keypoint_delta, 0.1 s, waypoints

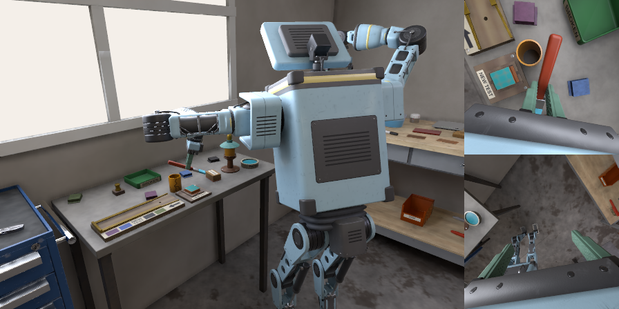R 526 169 1506, 0 100 0, 97 0 26, 110. L -212 486 1224, -29 96 -6, -21 0 98, 17. Base. Camera 584, -1 34 94, 100 3 0

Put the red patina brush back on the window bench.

R501500500499500500499499501 L494502540523504508508504524 B500500500
